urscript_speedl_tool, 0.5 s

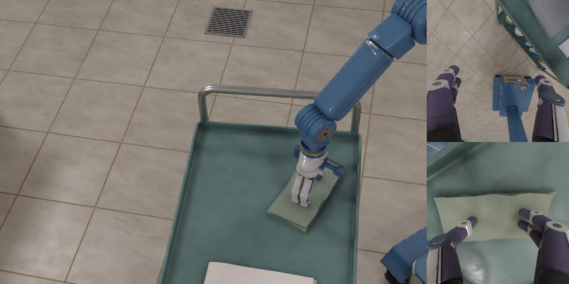R 134 1423 1027, -2 100 -1, -53 -2 -85, 71, tips 0 -45 145, 12 44 146, -12 43 147. L 348 1436 607, 0 100 0, -53 0 85, 126, tips 0 75 145, 12 -74 147, -12 -74 147. Camera 2261, -6 77 64, 100 7 0

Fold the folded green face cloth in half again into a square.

speedl(in_tool([0.001, -0.001, 0.016, 0.00, 0.00, 0.00]), a=5) # right
rq_move(113) # right
set_thumb([0.000, 0.002, 0.000]) # right
set_index([0.000, 0.000, 0.000]) # right
set_middle([0.000, -0.002, 0.000]) # right
speedl(in_tool([0.000, 0.000, 0.000, 0.00, 0.00, 0.00]), a=5) # left
rq_move(0) # left
set_thumb([0.000, 0.000, 0.000]) # left
set_index([0.000, 0.000, 0.000]) # left
set_middle([0.000, 0.000, 0.000]) # left
